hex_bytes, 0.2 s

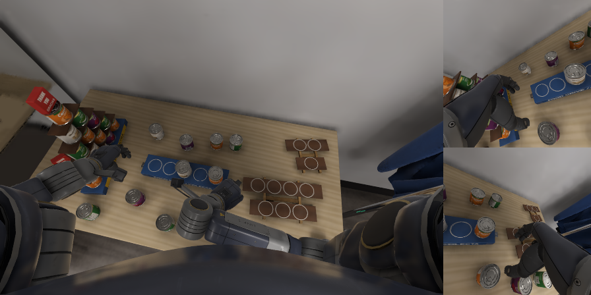R 9 655 150, 0 100 0, 69 0 73, 69, tips 15 5 125, 24 89 126, 6 88 125, -10 40 66, -22 39 60. L -328 619 241, 0 100 0, 1 0 -100, 68, tips 15 -5 124, 24 -88 125, 7 -89 125, -10 -40 66, -22 -39 59. Base. Head 0 63. Camera 812, 0 89 45, 100 0 0

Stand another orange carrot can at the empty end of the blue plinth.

7B87D680F7FD80381D47D8008008008008008008008008008008008008008008008217F781480080080048F800800800800800800800800800800800800800800800800800800800800
